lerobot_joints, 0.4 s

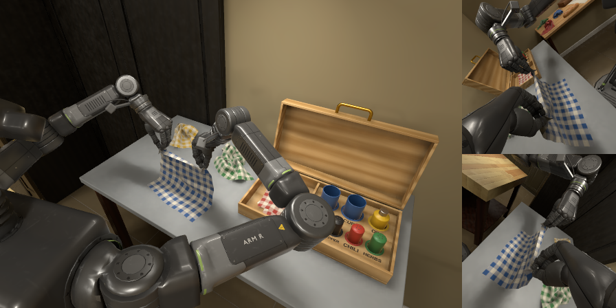R joints 85 51 -66 103 99 -73 -16, 470 -152 181, 0 0 -100, 38 92 0, 0, tips 17 45 125, 24 55 125, 7 48 126, -10 43 56, -22 42 51. L joints 87 22 -65 70 106 -86 -51, 520 35 181, 0 0 -100, 18 98 0, 0, tips 17 -41 124, 23 -56 124, 6 -50 127, -10 -43 56, -22 -42 51. Torso joints 278. Base. Camera -118 -426 724, 75 24 -62, 29 -96 -1
{"right_j1.pos": 84.5, "right_j2.pos": 50.7, "right_j3.pos": -65.6, "right_j4.pos": 103.3, "right_j5.pos": 98.8, "right_j6.pos": -72.7, "right_j7.pos": -16.2, "right_grip.pos": 0, "right_thumb_x.pos": 16.5, "right_thumb_y.pos": 44.9, "right_thumb_z.pos": 124.6, "right_index_x.pos": 24.3, "right_index_y.pos": 55.5, "right_index_z.pos": 125.4, "right_middle_x.pos": 6.7, "right_middle_y.pos": 48.0, "right_middle_z.pos": 125.8, "right_ring_x.pos": -10.1, "right_ring_y.pos": 43.2, "right_ring_z.pos": 55.8, "right_little_x.pos": -21.9, "right_little_y.pos": 41.7, "right_little_z.pos": 51.1, "left_j1.pos": 87.1, "left_j2.pos": 21.5, "left_j3.pos": -65.4, "left_j4.pos": 70.3, "left_j5.pos": 106.3, "left_j6.pos": -86.2, "left_j7.pos": -51.1, "left_grip.pos": 0, "left_thumb_x.pos": 16.7, "left_thumb_y.pos": -41.2, "left_thumb_z.pos": 123.9, "left_index_x.pos": 22.5, "left_index_y.pos": -55.7, "left_index_z.pos": 124.0, "left_middle_x.pos": 6.1, "left_middle_y.pos": -49.6, "left_middle_z.pos": 126.5, "left_ring_x.pos": -9.8, "left_ring_y.pos": -42.6, "left_ring_z.pos": 55.7, "left_little_x.pos": -21.9, "left_little_y.pos": -42.0, "left_little_z.pos": 51.1, "t1.pos": 277.6, "forward.pos": 0.0, "left.pos": 0.0, "turn_left.pos": 0.0}

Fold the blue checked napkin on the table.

{"right_j1.pos": 82.4, "right_j2.pos": 48.8, "right_j3.pos": -68.0, "right_j4.pos": 96.2, "right_j5.pos": 98.2, "right_j6.pos": -69.9, "right_j7.pos": -22.9, "right_grip.pos": 0, "right_thumb_x.pos": 16.4, "right_thumb_y.pos": 55.9, "right_thumb_z.pos": 120.6, "right_index_x.pos": 22.3, "right_index_y.pos": 49.8, "right_index_z.pos": 123.7, "right_middle_x.pos": 5.8, "right_middle_y.pos": 42.0, "right_middle_z.pos": 122.2, "right_ring_x.pos": -10.4, "right_ring_y.pos": 42.8, "right_ring_z.pos": 55.6, "right_little_x.pos": -21.4, "right_little_y.pos": 41.3, "right_little_z.pos": 51.2, "left_j1.pos": 85.9, "left_j2.pos": 16.2, "left_j3.pos": -66.3, "left_j4.pos": 58.8, "left_j5.pos": 104.4, "left_j6.pos": -85.4, "left_j7.pos": -58.7, "left_grip.pos": 0, "left_thumb_x.pos": 15.7, "left_thumb_y.pos": -50.4, "left_thumb_z.pos": 120.3, "left_index_x.pos": 22.5, "left_index_y.pos": -55.4, "left_index_z.pos": 123.8, "left_middle_x.pos": 5.4, "left_middle_y.pos": -41.9, "left_middle_z.pos": 123.2, "left_ring_x.pos": -9.9, "left_ring_y.pos": -42.3, "left_ring_z.pos": 56.1, "left_little_x.pos": -21.6, "left_little_y.pos": -42.1, "left_little_z.pos": 51.2, "t1.pos": 277.2, "forward.pos": 0.0, "left.pos": 0.0, "turn_left.pos": 0.0}
